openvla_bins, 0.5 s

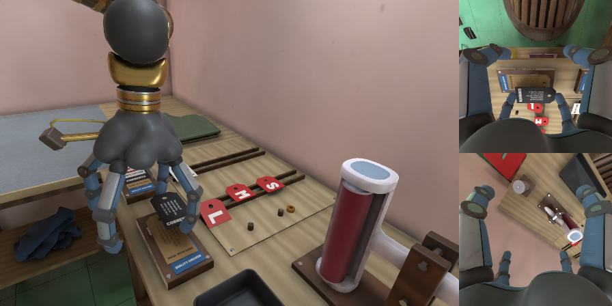R 310 -12 152, -3 89 45, -48 -41 77, 195, tips 0 -110 179, 109 0 179, 0 109 179, -109 0 179. L -152 101 445, -12 92 38, -97 -18 14, 146, tips 0 84 179, 76 0 179, 2 -81 178, -83 2 178. Camera 365, 3 -89 -45

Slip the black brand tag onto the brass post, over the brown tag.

128 128 128 128 128 128 255 128 128 128 128 128 128 128 128 128 128 128 128 121 141 121 127 128 128 171 128 128 128 128 128 128 128 128 128 128 128 128
